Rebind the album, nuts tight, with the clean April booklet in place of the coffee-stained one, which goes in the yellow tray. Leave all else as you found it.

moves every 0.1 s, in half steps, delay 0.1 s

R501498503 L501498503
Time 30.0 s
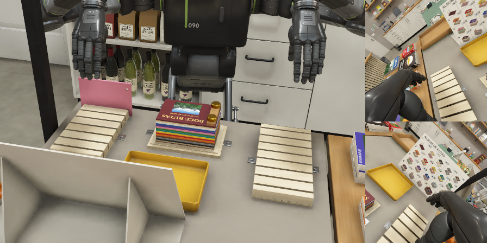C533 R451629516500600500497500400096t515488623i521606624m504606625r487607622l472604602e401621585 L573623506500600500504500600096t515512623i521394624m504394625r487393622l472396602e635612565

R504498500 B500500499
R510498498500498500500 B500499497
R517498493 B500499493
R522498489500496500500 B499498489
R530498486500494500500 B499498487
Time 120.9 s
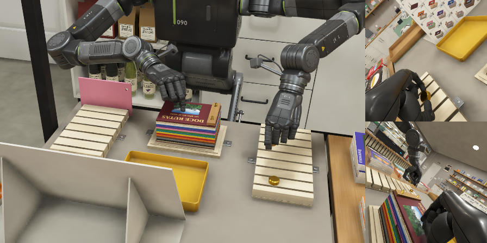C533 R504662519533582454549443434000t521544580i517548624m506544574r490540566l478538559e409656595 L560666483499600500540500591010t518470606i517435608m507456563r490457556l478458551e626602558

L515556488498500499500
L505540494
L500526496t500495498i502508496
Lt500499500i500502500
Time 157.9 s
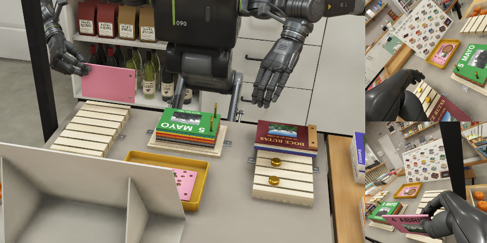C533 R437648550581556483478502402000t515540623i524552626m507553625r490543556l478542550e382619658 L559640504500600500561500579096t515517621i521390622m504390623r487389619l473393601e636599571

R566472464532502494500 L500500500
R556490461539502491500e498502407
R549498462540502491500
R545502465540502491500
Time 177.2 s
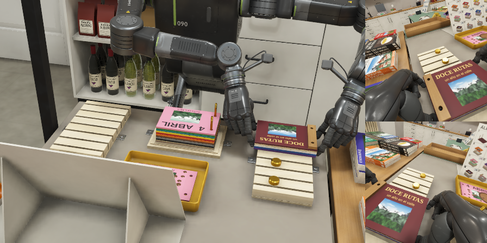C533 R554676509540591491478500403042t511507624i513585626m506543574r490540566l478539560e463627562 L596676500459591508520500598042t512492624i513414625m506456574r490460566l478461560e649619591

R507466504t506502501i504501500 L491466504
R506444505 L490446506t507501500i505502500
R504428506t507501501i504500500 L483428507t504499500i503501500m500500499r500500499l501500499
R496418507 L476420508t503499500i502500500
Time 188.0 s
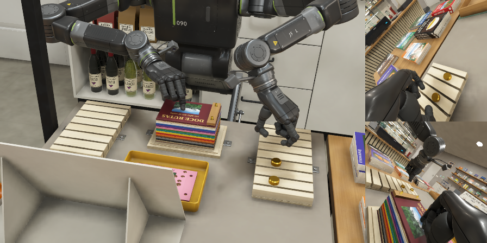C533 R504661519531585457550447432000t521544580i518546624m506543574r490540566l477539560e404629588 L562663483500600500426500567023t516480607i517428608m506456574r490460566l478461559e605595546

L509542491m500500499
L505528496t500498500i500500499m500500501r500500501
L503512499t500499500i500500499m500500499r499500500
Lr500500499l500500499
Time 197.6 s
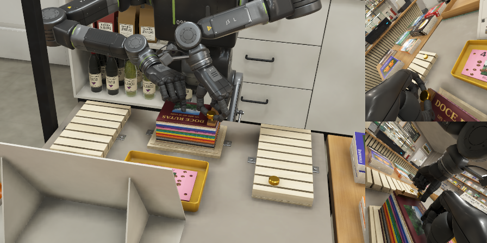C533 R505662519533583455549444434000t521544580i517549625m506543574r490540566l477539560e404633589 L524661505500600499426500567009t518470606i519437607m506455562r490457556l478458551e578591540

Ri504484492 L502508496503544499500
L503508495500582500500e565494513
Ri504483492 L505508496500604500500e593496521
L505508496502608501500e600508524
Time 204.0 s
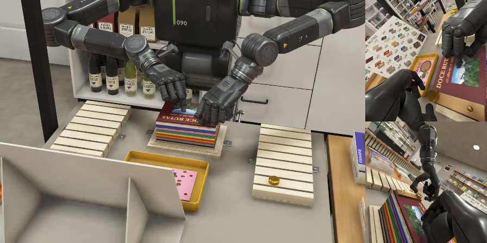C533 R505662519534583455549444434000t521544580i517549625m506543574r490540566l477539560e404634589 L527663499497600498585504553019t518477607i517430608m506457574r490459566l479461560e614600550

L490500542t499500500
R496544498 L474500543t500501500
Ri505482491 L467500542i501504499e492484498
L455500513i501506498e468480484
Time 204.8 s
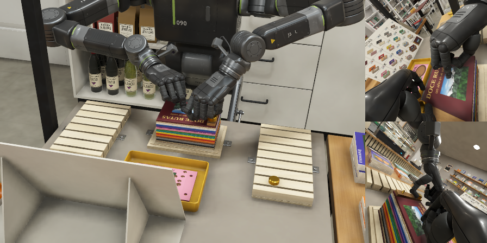C533 R505662519534583455549444434000t521544580i517548625m506543574r490540566l477539560e404633589 L519663505497600498585503553018t517477606i517430607m506457574r490459566l479461560e611598548

L529500448
L532502465t493497499
L531504482t490494498
R499546497 L517504502t494496498
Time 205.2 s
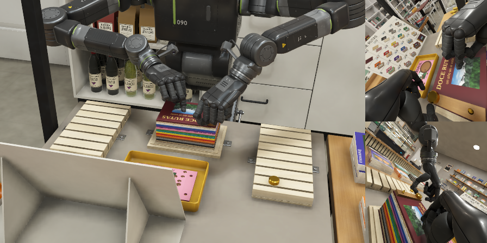C533 R505662519533583455549444434000t521544580i517548625m506543574r490540566l477539560e404634589 L525662499497600498585504553020t519478607i517430607m506457574r490459566l479461560e613600549

Lt498499500
hold
R496544498
L501502498t501501500
hold
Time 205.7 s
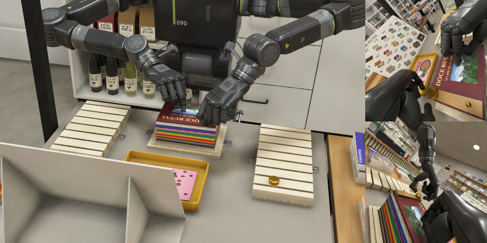C533 R505662519533583455549444434000t521544580i517547624m506543574r490540566l477539560e404633588 L527662499497600498585504553018t516476606i517429607m506457574r490459566l479461560e615601550

L503502499
L517500506
L524500515
L505500525
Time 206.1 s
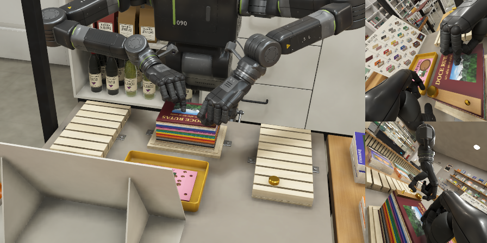C533 R505662519533583455549444434000t521544580i517547624m506543574r490540566l477539560e404633588 L528663500497600498585504553018t517477606i517429607m506457574r490459566l479461560e617601551

L481502533e497486501
L472502542e493482501
L468504544i501504499
Ri504483492 L456502516i501507498
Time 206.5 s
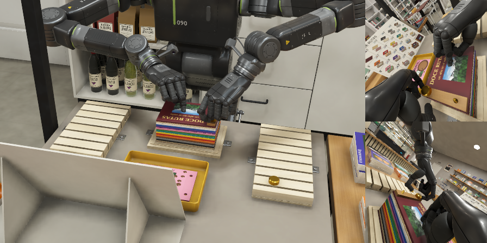C533 R505662519533583455549444434000t521544580i517547624m506543574r490540566l477539560e404633589 L527662506497600498585504553021t517477606i516424609m506457574r490459566l479461560e618599552

L448500478i501505499
L475500458i500501500
L509502455i500499500
L527500451
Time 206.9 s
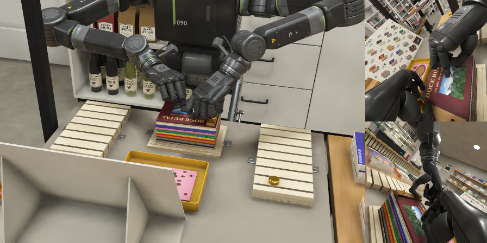C533 R505662519533583455549444434000t521544580i517548625m506543574r490540566l477539560e404633589 L519663505497600498585503553018t518477606i517431607m506457574r490459566l479461560e611598548

L533502449i500499500
L545502474t493496499e529504517
L550504508t492495498
R498544499 L525502535
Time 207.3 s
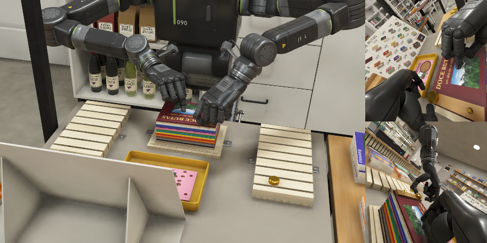C533 R505662519533583455549444434000t521544580i517548624m506543574r490540566l477539560e404633589 L526663499497600498585504553019t518478607i517430607m506457574r490459566l479461560e614600550

L490500542t499500500
Ri504483492 L472500542t501501500
Ri504484492 L468502544
L457500514i501507498
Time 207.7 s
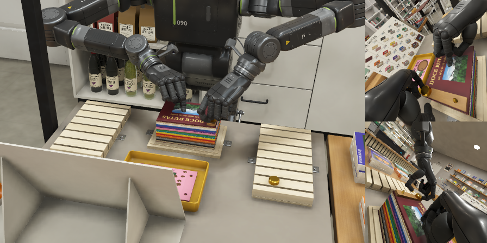C533 R505662519533583455549444434000t521544580i517547624m506543574r490540566l477539560e404633589 L528663505497600498584504553020t516476606i516424609m506457574r490459566l479461560e618599552

L450500479
L473502457i500501500
L509502455e494504495
R499546497 L527502451e504508500
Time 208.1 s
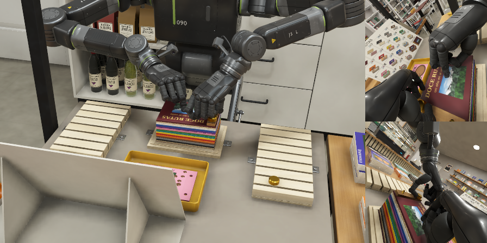C533 R505662519534583455549444434000t521544580i517549625m506543574r490540566l477539560e404634589 L519663505497600498585503553019t517477606i517431607m506457574r490459566l479461560e612599548

L533502449t495498500e508512502
L548502473t493496499i500499500e528512515
L552504504t492495498e547504531
Ri504482492 L526506533t497498499e535498525
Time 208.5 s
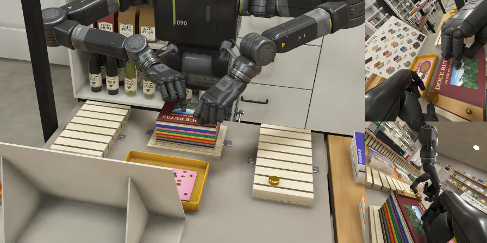C533 R505662519533582454549443434000t521544580i517549625m506543574r490540566l477539560e404634589 L526662499497600498585504553019t519478607i517430607m506457574r490459566l479461560e614600550

R498544499i504482492 L489498539t499500500
Ri504482491 L473500544
Ri505481491 L468502544i501504499
L458502512i501507498
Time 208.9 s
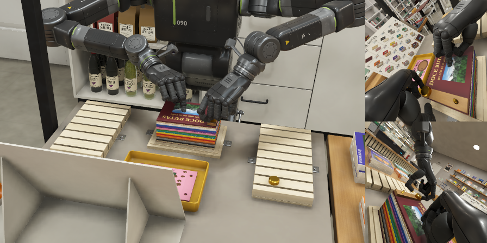C533 R505662519534583455549444434000t521544580i517548625m506543574r490540566l477539560e404633589 L527663506497600498585504553021t517476606i516424609m506457574r490459566l479461560e618599552

L449502476
L475502458i500501500
L511502456i500499501
L529500452
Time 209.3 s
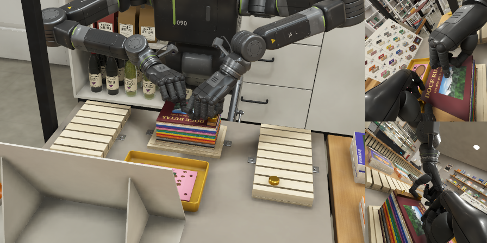C533 R505662519533583455549444434000t521544580i517549625m506543574r490540566l477539560e404634589 L519663505497600498585503553018t517477606i517431607m506457574r490459566l479461560e611599548

L533502449
Ri505479490 L549504471t490497499e529504517
L553506502t488495498
R498546499i505479490 L524502532t497498499
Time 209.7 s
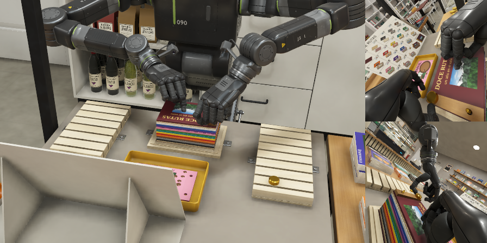C533 R505662519533583454549444434000t521544580i517549625m506543574r490540566l477539560e404634589 L524662500497600498585503553021t522479608i517430608m506457574r490459566l479461560e614601550

Ri505480490 L490498542
R496544498 L472500546t501500500
L465502550t501501500i501506497
L456502516i501507498
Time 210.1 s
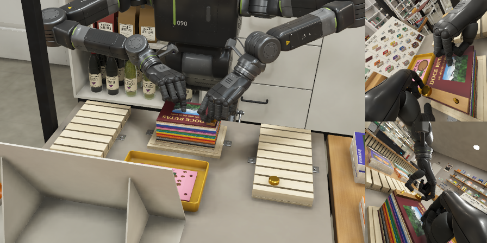C533 R505662519534583455549444434000t521544580i517547624m506543574r490540566l477539560e404633588 L527663506497600498584504553021t516476606i516424609m506457574r490459566l479461560e618600552

L448500478i501505498
L475502458i500501500
L509502455i500499500
L527500451e503508499
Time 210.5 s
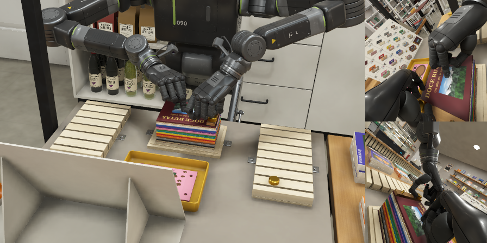C533 R505662519533583455549444434000t521544580i517548625m506543574r490540566l477539560e404633588 L519663505497600498585503553018t517477606i517431607m506457574r490459566l479461560e612599548

R498544499i505480490 L533502449e507504504
L550502472t490497500
L556504500t487494498
Ri505478489 L524508532t495497499
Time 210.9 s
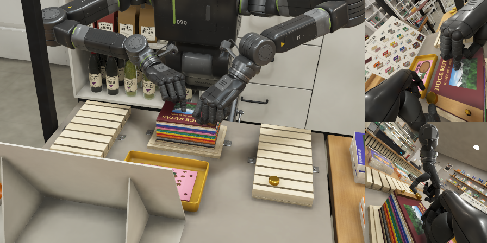C533 R505662519533583454549444434000t521544580i517549625m506543574r490540566l477539560e405633589 L526662499497600497584504553021t520479607i517430607m506457574r490459566l479461560e614600550

R497546501 L488500541t500499500
Ri505480490 L473500544t501500500
R496544500 L467502546
L455502517i501507499
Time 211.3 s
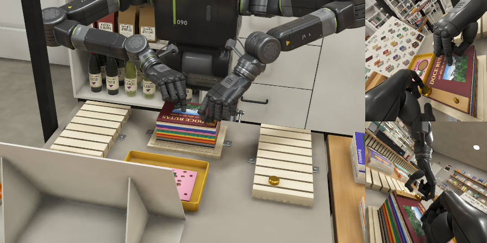C533 R505662519533583455549444434000t521544580i517547624m506543574r490540566l477539560e404633589 L527663505497600498584504554021t516476606i516424609m506457574r490459566l479461560e618600552

L448498478
L472502459i500501500e466496478
L511502456i500499500e496504495
L529500452e506512501
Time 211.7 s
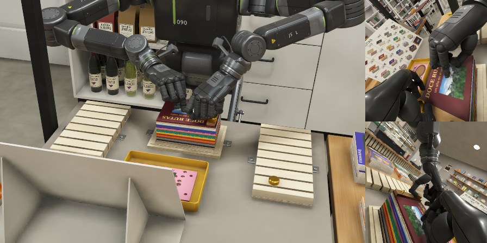C533 R505662519533583455549444434000t521544580i517548625m506543574r490540566l477539560e404633589 L519663505497600498585503553018t517477606i517431608m506457574r490459566l479461560e611599548

L534500448e510512503
Ri506477489 L550502472t490498500
R499544497 L558506501t486495498
R499546497i506477489 L525506531
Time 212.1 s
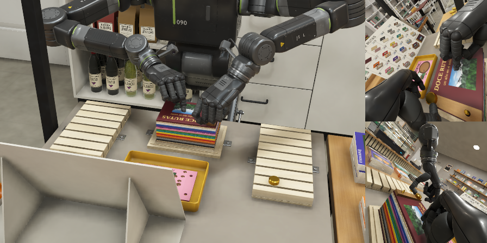C533 R505662519533583454549444434000t521544580i517549625m506543574r490540566l477539560e404634589 L526662500497600497584504553020t521479607i517430608m506457574r490459566l479461560e614600550

L489500539t499499500
Ri505480490 L472500546t501500500
R495544502i506479489 L468502544
L455502517i501507498e469484482
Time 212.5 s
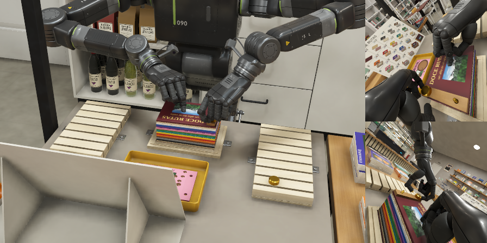C533 R505662518533583455549444434000t521544580i518546624m506543574r490540566l477539560e404633588 L527663506497600498584504553021t516476606i516424609m506457574r490459566l479461560e618600552

Ri505481490 L448498478
Ri505481490 L474500459i500501500
Ri505481490 L509502455
L527500451
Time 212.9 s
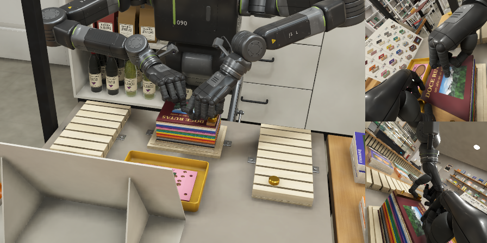C533 R505662519533583455549444434000t521544580i517547624m506543574r490540566l477539560e404633588 L519663506497600498585503553018t516476606i517431607m506457574r490459566l479461560e611598548

L526502446i500499500
L520504452t490497499
R498544495 Lt485495498
R500546496 Lt481492497
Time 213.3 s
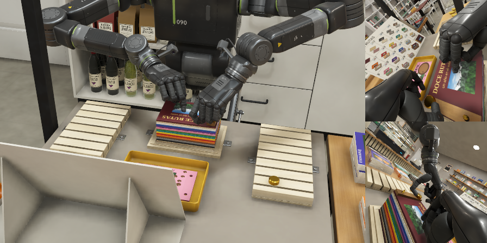C533 R504662519533583454549444434000t521544580i517551625m506543574r490540566l477539560e404634589 L522662501497600499585503553023t531481608i517430608m506457574r490459566l479461560e612600548

Lt486491496
R498548499i506477488 Lt498498499
R496546500 Lt503501501
L500498500t504502501
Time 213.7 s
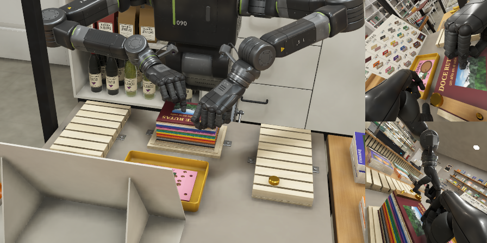C533 R505662519534582455549443434000t521544580i517548624m506543574r490540566l477539560e404634589 L523663496497600498585503553016t512474605i517429607m506457574r490459566l479461560e612601548

R496544498 L499498502t503502501
L498498504
hold
hold
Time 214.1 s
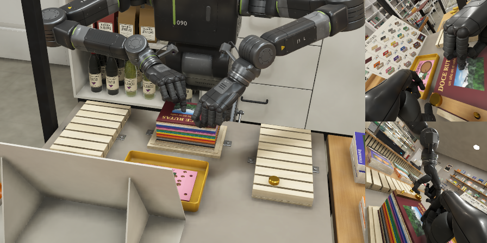C533 R505662519534583455549444434000t521544580i517547624m506543574r490540566l477539560e404634588 L523663497497600498585504553018t517476606i517429607m506457574r490459566l479461560e612601548

hold
L510500512
L519500525
L510500532502500496500e514488512
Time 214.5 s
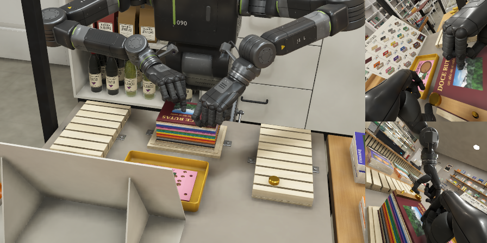C533 R505662519533583455549444434000t521544580i517547624m506543574r490540566l477539560e404633589 L524663498497600498585504553019t517477606i517429607m506457574r490459566l479461560e613601549

L493500530504500493500e496480503
L486500518
hold
Ri505478489 L498500499
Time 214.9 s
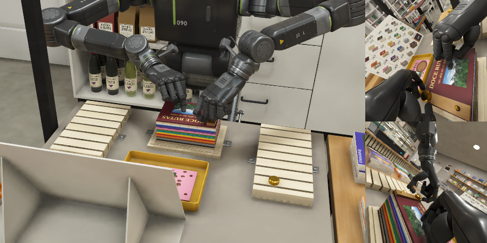C533 R505662519533583455549444434000t521544580i517547624m506543574r490540566l477539560e404633589 L525662504500600499585501553019t517477606i517429607m506457574r490459566l479461560e614598550

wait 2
Ri505480490
Ri505480490
L497502496
L496504495
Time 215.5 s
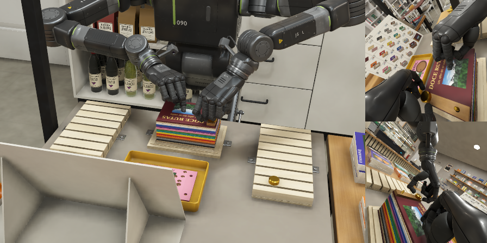C533 R505662519533583455549444434000t521544580i517547624m506543574r490540566l477539560e404633588 L525662504500600500585500553019t517477606i517429607m506457574r490459566l479461560e614598550

Ri505481490
hold
L499500497
hold
Ri505480490 L499500497500492500500
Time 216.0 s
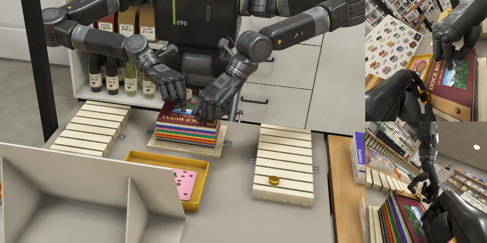C533 R505662519533583455549444434000t521544580i517548624m506543574r490540566l477539560e404633588 L524663504500600500585500553019t517477606i517429607m506457574r490459566l479461560e614599550

L501500498500466500500
Re505514498 L500500500500442500500e495498497
Re505514498 L500500500500428500500e492522489
L500500500500412500500e480534478
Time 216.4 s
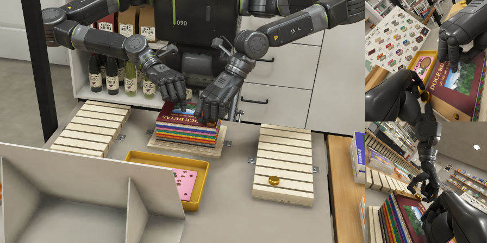C533 R505662519533583455549444434000t521544580i517548624m506543574r490540566l477539560e404633589 L524663504500600500576500565019t517477606i517429607m506457574r490459566l479461560e613597550

L499500497502398501500
L496500498500390500500
L496500500500386500500e405480462
L497502501501386498500e396474467
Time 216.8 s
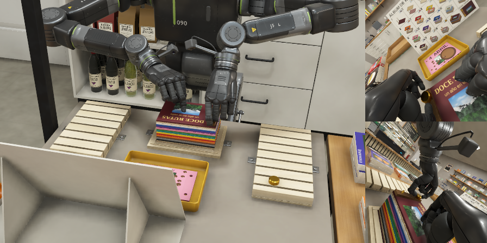C533 R505662519533583455549444434000t521544580i517548624m506543574r490540566l477539560e404633589 L525662504500600500515500599019t517477606i517429607m506457574r490459566l479461560e605601545

L500500500501392498500e397476474
L500500500501428498500
L500500500501468498500
hold
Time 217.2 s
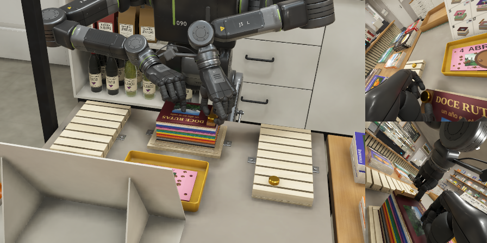C533 R505662519534583455549444434000t521544580i517548625m506543574r490540566l477539560e404634588 L524662505499600499450500586019t517477606i517429607m506457574r490459566l479461560e588597540

hold
hold
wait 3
L502502496
hold
